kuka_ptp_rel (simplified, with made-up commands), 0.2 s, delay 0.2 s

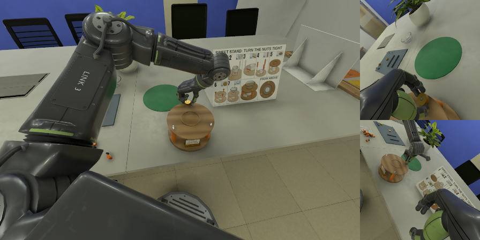R joints 130 67 -97 89 -54 89 151, 423 -320 345, -2 -2 -100, 51 86 -2, 36, tips 15 21 125, 23 72 125, 6 73 125, -10 40 66, -22 39 60. L joints 111 15 -116 87 92 -102 143, 508 137 129, -2 0 -100, -20 -98 0, 24, tips 15 -27 124, 24 -66 125, 6 -66 125, -10 -40 66, -21 -39 59. Torso joints 295. Base. Head 20 50. Camera 94 25 509, 60 22 -77, 34 -94 0

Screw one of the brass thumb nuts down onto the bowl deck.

R: PTP_REL {A1 -0.06, A2 0.04, A3 -0.03, A4 0.08, A5 -0.03, A6 -0.09, A7 -0.01}
R: GRIP(36.2)
L: PTP_REL {A1 1.00, A2 2.51, A3 -0.19, A4 4.93, A5 -4.05, A6 3.86, A7 -5.64}
L: GRIP(18.8)
L: SET_thumb({thumb_x 0.2, thumb_y -2.7, thumb_z -1.3})
L: SET_index({index_x -0.4, index_y 2.5, index_z -0.8})
L: SET_middle({middle_x 0.5, middle_y 1.7, middle_z -0.8})
